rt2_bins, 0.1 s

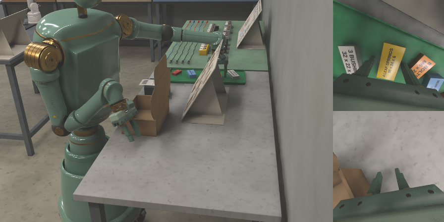R 394 -124 45, 46 0 -89, -3 -100 -2, 36. L 398 674 20, 1 -1 -100, -87 -49 -1, 73. Base. Camera 1200 -1146 805, -48 75 -45, 85 52 -4

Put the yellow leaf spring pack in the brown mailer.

0 128 128 128 128 128 128 171 128 128 128 128 128 128 171 128 128 128
